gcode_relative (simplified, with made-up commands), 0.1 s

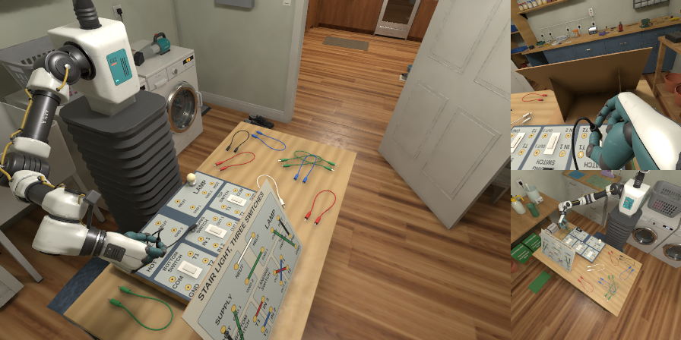R 537 -435 199, 14 73 -67, 98 -20 -1, 2, tips 18 34 107, 18 58 108, 7 45 63, -11 43 55, -22 42 50. Base. Camera 913 -711 830, -29 68 -67, 91 41 3

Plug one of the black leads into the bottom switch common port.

G91 G1 X2.7 Y-2.9 Z-16.6 A-0.4 B0.0 C-0.7 S0.0
